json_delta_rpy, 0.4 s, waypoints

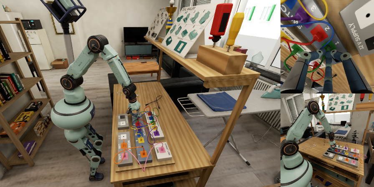R 462 -170 903, 21 1 -98, -40 91 -7, 3, tips 0 -13 146, 2 1 141, -9 11 147. Base. Camera 358 -978 1580, 13 86 -50, 99 -15 0

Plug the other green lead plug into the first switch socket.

{"arm": {"position": {"x": -6.7, "y": -0.2, "z": -4.7}, "rotation": {"roll": -0.3, "pitch": -0.3, "yaw": 0.0}, "grip": 0.07, "thumb": {"thumb_x": 0.0, "thumb_y": 21.3, "thumb_z": -12.2}, "index": {"index_x": -15.4, "index_y": -8.0, "index_z": -11.3}, "middle": {"middle_x": 24.9, "middle_y": -20.0, "middle_z": -20.0}}, "base": {"forward": 0.0, "left": -0.4, "turn_left": 0.0}}
